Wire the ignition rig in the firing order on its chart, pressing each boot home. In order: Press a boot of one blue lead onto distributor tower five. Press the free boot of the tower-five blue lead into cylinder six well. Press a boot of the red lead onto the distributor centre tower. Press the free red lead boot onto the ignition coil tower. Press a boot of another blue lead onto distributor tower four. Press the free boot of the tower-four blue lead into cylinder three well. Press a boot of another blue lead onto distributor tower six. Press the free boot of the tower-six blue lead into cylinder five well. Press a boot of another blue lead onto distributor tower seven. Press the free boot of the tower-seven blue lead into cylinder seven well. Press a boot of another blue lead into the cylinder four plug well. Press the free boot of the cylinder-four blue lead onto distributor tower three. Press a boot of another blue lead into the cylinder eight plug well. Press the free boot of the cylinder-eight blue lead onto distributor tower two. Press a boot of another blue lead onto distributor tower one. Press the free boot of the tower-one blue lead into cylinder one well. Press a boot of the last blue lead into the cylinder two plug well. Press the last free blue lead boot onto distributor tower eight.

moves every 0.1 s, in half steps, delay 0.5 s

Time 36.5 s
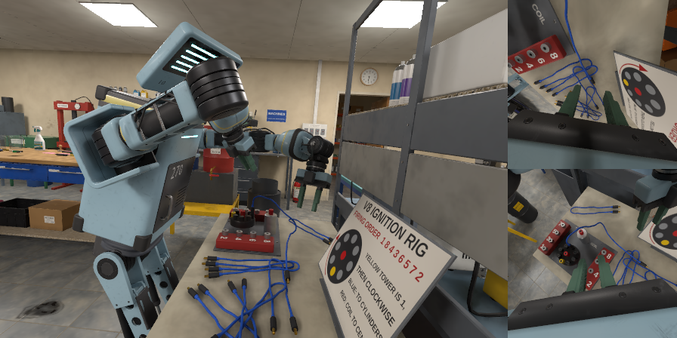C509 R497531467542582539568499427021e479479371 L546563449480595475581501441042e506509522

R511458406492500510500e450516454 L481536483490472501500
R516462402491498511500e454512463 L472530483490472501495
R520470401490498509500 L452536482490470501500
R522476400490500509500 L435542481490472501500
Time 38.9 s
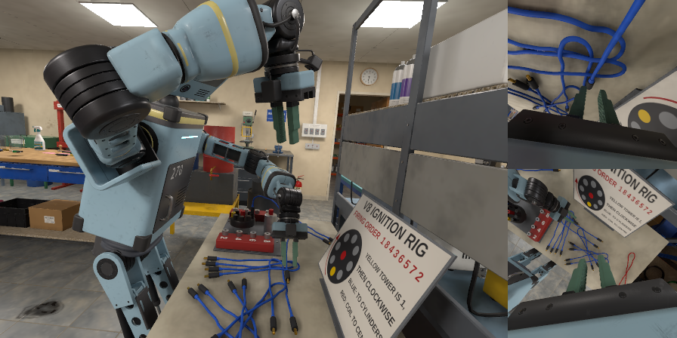C509 R515502378519597518571500429021e445487337 L530602426498586449600500496022e504532525

L500502500500500500478
hold
hold
hold
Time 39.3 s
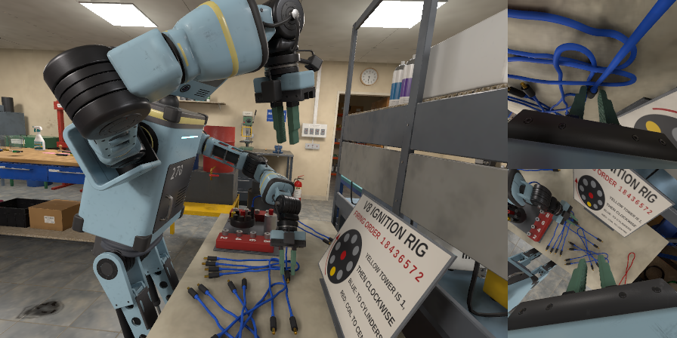C509 R515502378519597518571500429021e445487337 L529606425498585448600500496022e502536522

hold
hold
hold
L502476501
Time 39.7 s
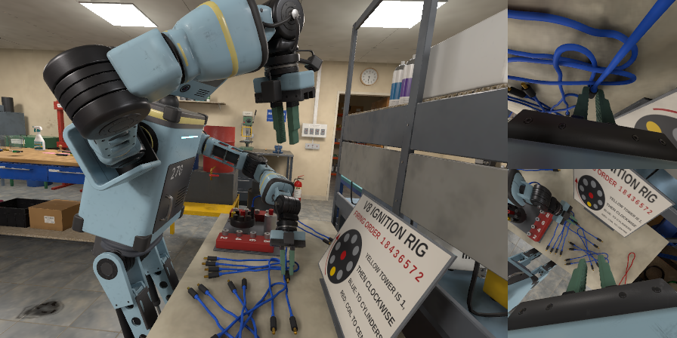C509 R515502378519597518571500429021e445487337 L529606425498585448600500496014e502537522

L501446504
R500498500 L495426512501496504500e517448522
L487422520505494509500
L487430527511488516500
L485442527515482523500
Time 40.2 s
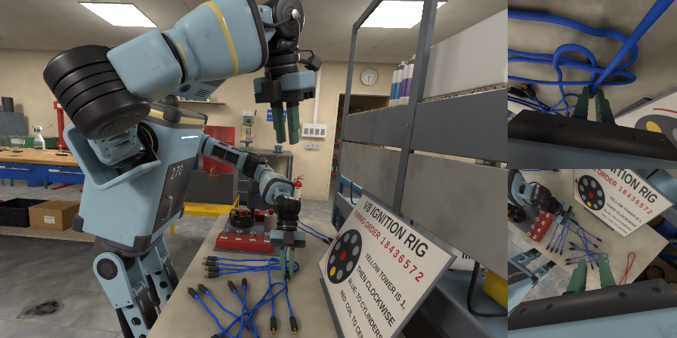C509 R515502378519597518571500429021e445487337 L528606425498585448600500496013e502537522

L486450525517480524500
L487456522518478526500
L489458520518478526500
L489460520519478524500
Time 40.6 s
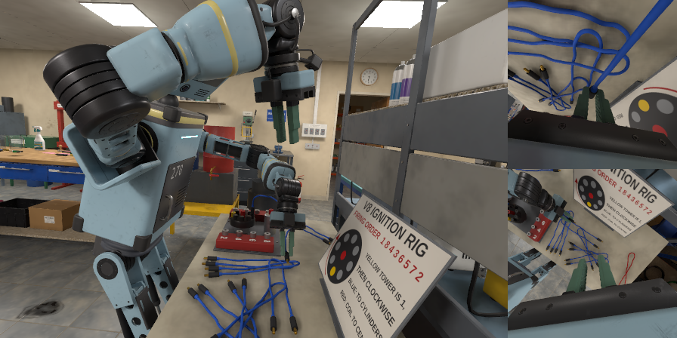C509 R515502378519596518571500429021e445487337 L527590429496587450600504500013e505527527

L489460520519480524500
L489458520519478524500
L489458522521478523500
L489458522522478521500
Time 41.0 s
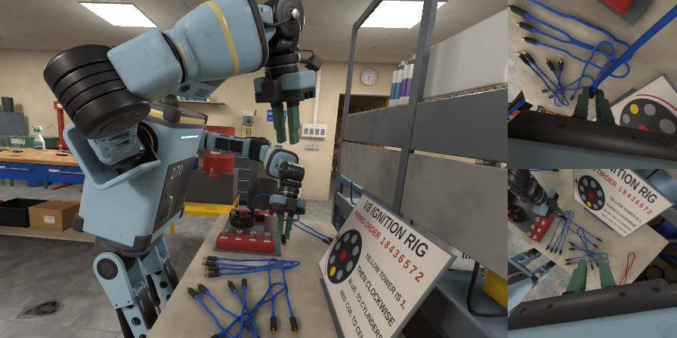C509 R515502378519597518571500429021e445487337 L524580434487591460596522518013e507518529

L487460522522480521500
L488460524520480521500
L487462527520478521500
L486466531522478521500
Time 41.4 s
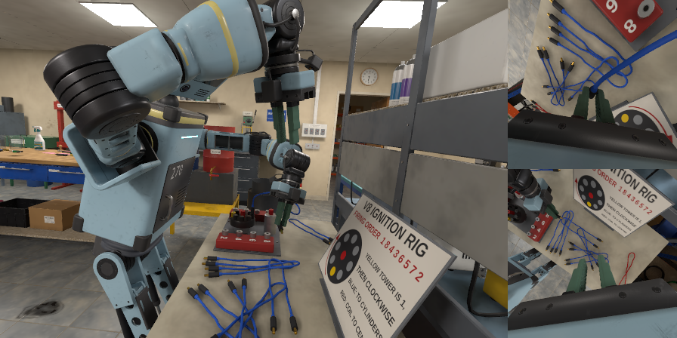C509 R515502378519597518571500429021e445487337 L522570439476593471586534537013e507512527

L482472534524480520500
L481476536524480520500
L480480541526480520500
L479486543526480520500
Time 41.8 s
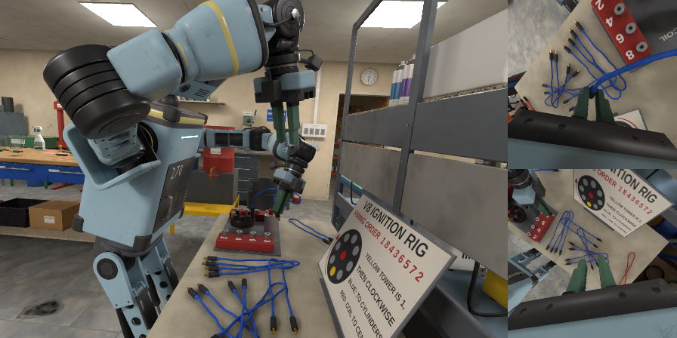C509 R515502378519597518571500429021e445487337 L519561444465592481572539557013e507507525

L477492546526480518500
L477498546526480518500
L479500543526482518500
L478504541526482518500e500498516
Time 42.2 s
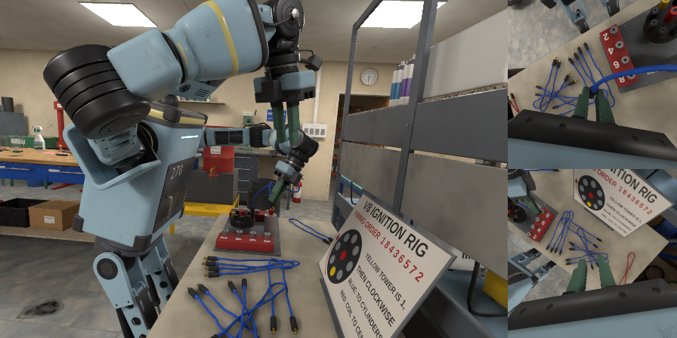C509 R515502378519597518571500429021e445487337 L515555452454588491556537574013e507503526

L480510539525484516500e502500514
L484516533523486514500
L487526528523486514500
L488536524522488513500
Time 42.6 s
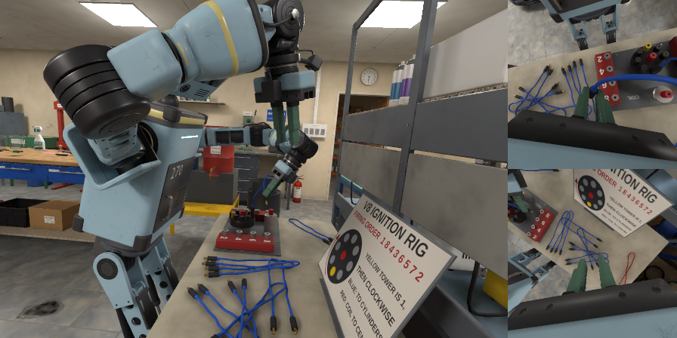C509 R515502378519597518571500429021e445487337 L510554462443582499538528588013e507502530

L489558522522488513500
L491576519522490511500
L493578512512494507500
L498572507
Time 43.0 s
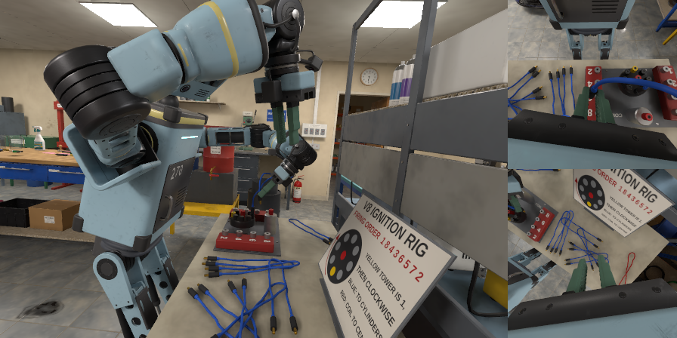C509 R515502378519597518571500429021e445487337 L506557470433574506525514596013e507503534

L499564504
L498554501
L500532500
hold
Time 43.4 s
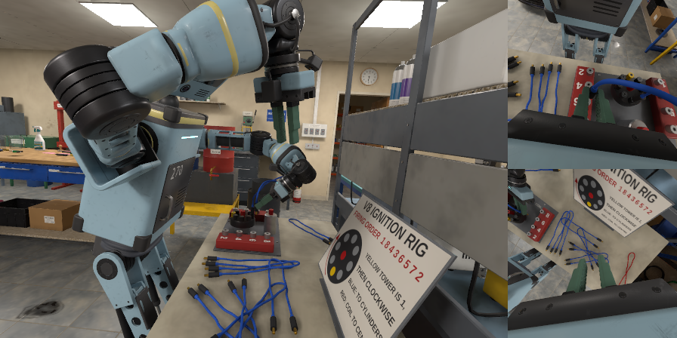C509 R515502378519597518571500429021e445487337 L504572475425566512516500599013e507514532

hold
hold
L500500500
hold
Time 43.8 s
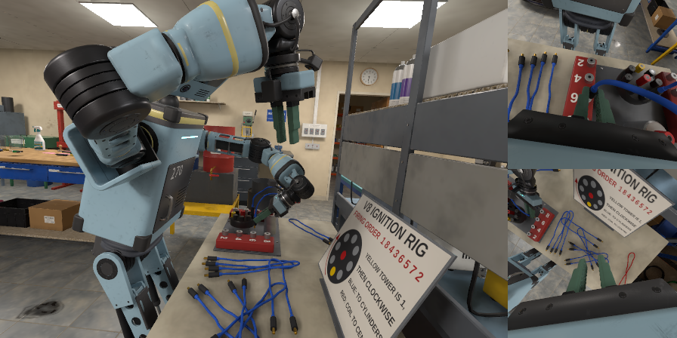C509 R515502378519597518571500429021e445487337 L504583475425566511515500599013e507520531

hold
hold
L495506495
L492512492
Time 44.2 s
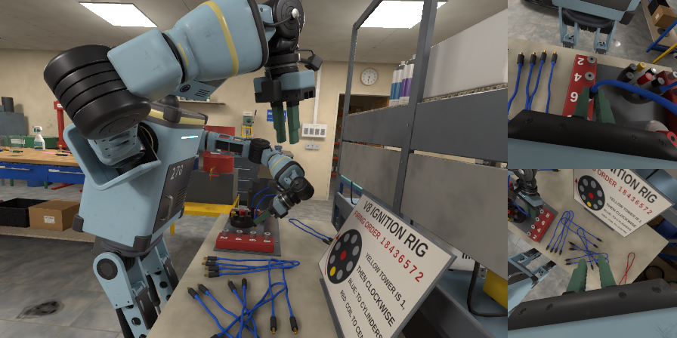C509 R515502378519597518571500429021e445487337 L504584475426566511515500599013e507520531

L495516495
L498518499
L500520500
L500520500
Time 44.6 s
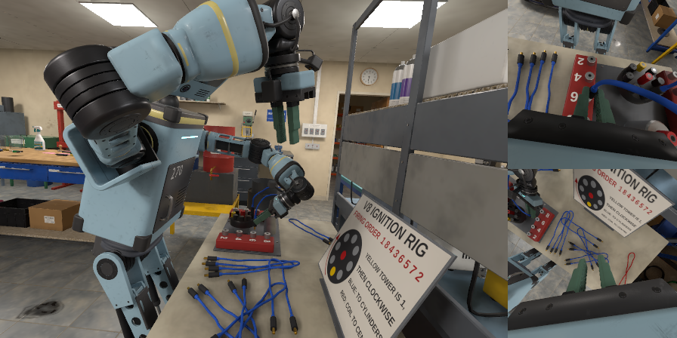C509 R515502378519597518571500429021e445487337 L504584475426566511515500599013e507520531

L500524500
L500524500
L500522500
hold
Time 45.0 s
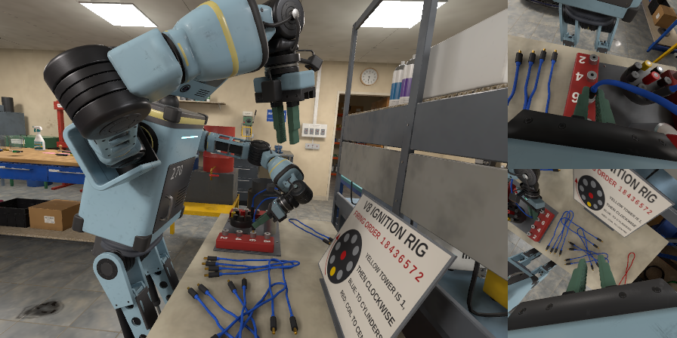C509 R515502378519597518571500429021e445487337 L503587474426566512516500599013e507522530

L498506501
L498498501
L500496500
hold
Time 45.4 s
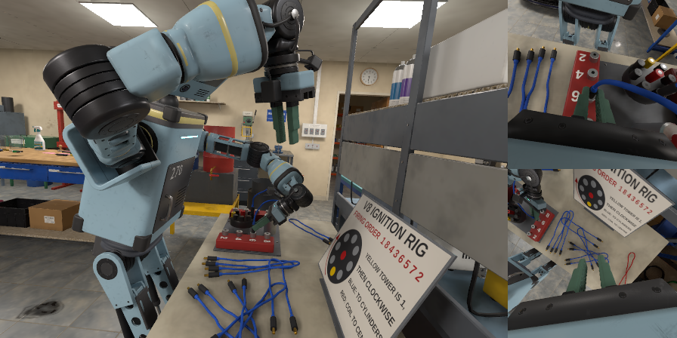C509 R515502378519597518571500429021e445487337 L503589474425565512516500599013e506524528

L500496500
hold
R499504496 L500496500500500500510
R489524482501502502500 L500496500501500502508
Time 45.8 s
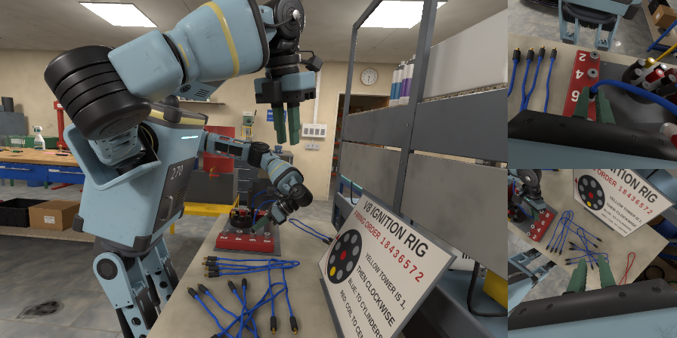C509 R516503378518597518571500429021e445487337 L503589474425566512516500599013e506524529

R478546465499504504500 L504494499
R469566448499510513500 L517484495
R466574437499516519500 L535466492
R463580435499518525500e464526483 L542450495
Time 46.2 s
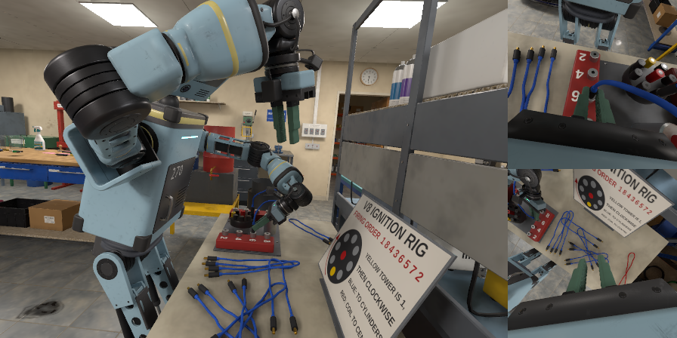C509 R515502378519597518571500429021e445487337 L503589474426566511515500599013e506524529

R462580436495520528500 L534440497501496498500
R462578436493522529500 L520422497501488496500e507448517
R462578436492522531500 L508408500498478494500e506436544
R462580436490520532500 L505416503498470494500e504442561
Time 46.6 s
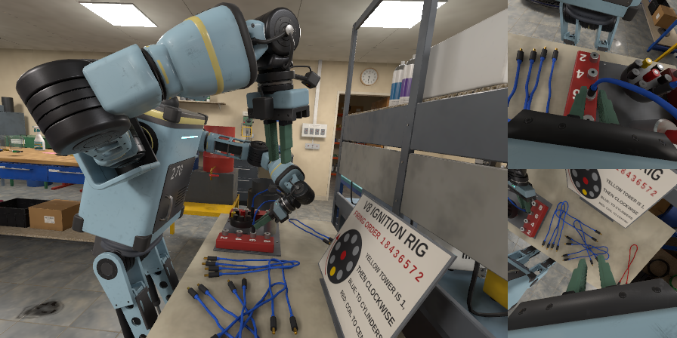C509 R510513369513598517566504425021e439492333 L505586473425566511515500599021e506523528

R462580436488518530500 L506432507500466494500e500450566
R462580436488518530500 L510444512500464494500
R464574437486518531500 L515442517500464492500
R464576437486516531500 L517450522502464491500
